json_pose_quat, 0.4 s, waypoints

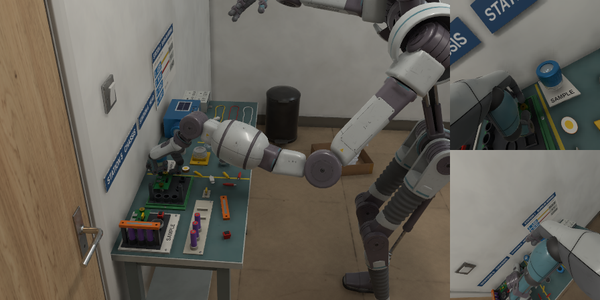R 603 26 1373, 46 73 -51, 70 -65 -30, 119, tips 21 -14 152, 30 130 154, 6 130 155. L 878 231 831, 0 -1 -100, -100 -10 0, 11, tips 27 -35 133, 26 -79 135, 9 -54 82. Base. Camera 504 1614 1807, 10 -85 -52, -99 -11 -1
{"right": {"position": [0.603, 0.026, 1.373], "rotation": [0.312, -0.825, -0.278, -0.381], "gripper": 0.119, "thumb": [0.021, -0.014, 0.152], "index": [0.030, 0.130, 0.154], "middle": [0.006, 0.130, 0.155]}, "left": {"position": [0.878, 0.231, 0.831], "rotation": [0.004, 0.741, -0.672, 0.004], "gripper": 0.011, "thumb": [0.027, -0.035, 0.133], "index": [0.026, -0.079, 0.135], "middle": [0.009, -0.054, 0.082]}, "base": [0.000, 0.000, 0.000]}

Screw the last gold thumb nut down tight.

{"right": {"position": [0.603, 0.025, 1.372]}, "left": {"position": [0.878, 0.231, 0.830], "rotation": [-0.003, 0.786, -0.618, 0.003], "gripper": 0.000, "thumb": [0.025, -0.043, 0.131], "index": [0.027, -0.071, 0.133], "middle": [0.009, -0.054, 0.091]}}
